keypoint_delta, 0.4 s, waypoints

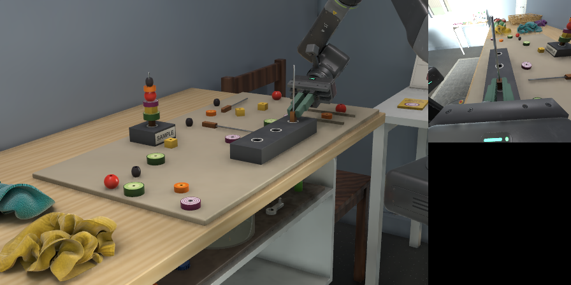R 186 389 1429, -53 37 -76, -82 0 57, 11. Base. Camera 461, -1 31 95, 100 3 0

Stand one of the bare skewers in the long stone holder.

R500507500513501490485501510 B500500500
